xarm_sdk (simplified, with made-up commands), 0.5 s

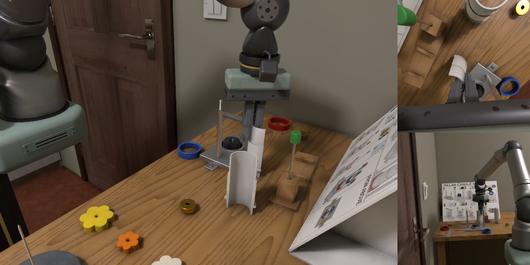R 215 -537 95, 0 0 -100, -66 75 0, 4. Camera -245 -762 349, 70 55 -46, 61 -79 0
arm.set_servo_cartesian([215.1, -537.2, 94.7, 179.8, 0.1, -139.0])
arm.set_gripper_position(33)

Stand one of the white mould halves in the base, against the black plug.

arm.set_servo_cartesian([215.9, -534.0, 112.5, 179.8, 0.1, -140.0])
arm.set_gripper_position(2)
